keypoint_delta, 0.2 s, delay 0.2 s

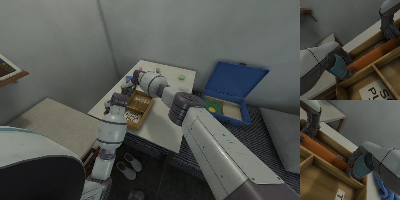R -200 648 638, -5 100 2, -94 -5 33, 6, tips 22 46 152, 30 76 155, 6 71 152. L -279 647 452, -5 100 2, 90 5 -44, 8, tips 21 -45 152, 30 -75 155, 6 -72 152. Base. Head 22 49. Camera 690, 0 75 66, 100 0 0

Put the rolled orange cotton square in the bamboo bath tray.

R499496499519500494481499507t500487503i500500500m499513504 L499496502516500491486499506t500512502i500500500m499488504 B500500500
